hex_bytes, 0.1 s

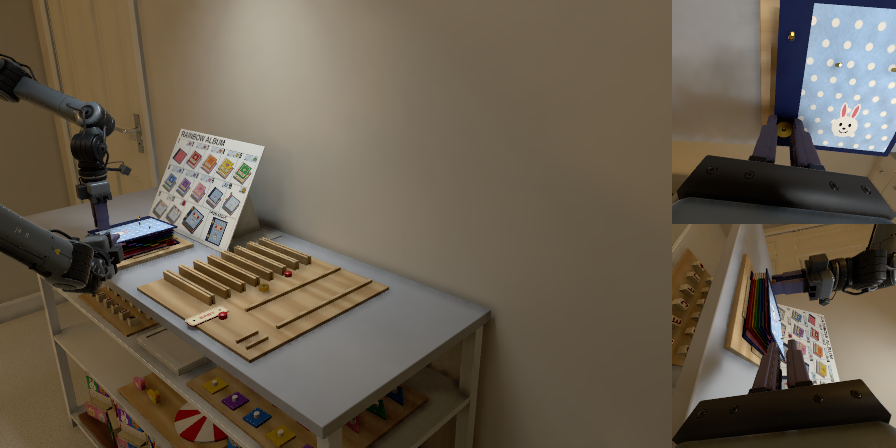R -536 472 1195, -9 5 99, -6 -100 5, 13. L -638 487 1373, 0 100 0, 62 0 -78, 22. Base. Camera 555, 0 34 94, 100 1 0

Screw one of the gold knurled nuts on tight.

800800800800800800DBE80080080080080083CD24800800800
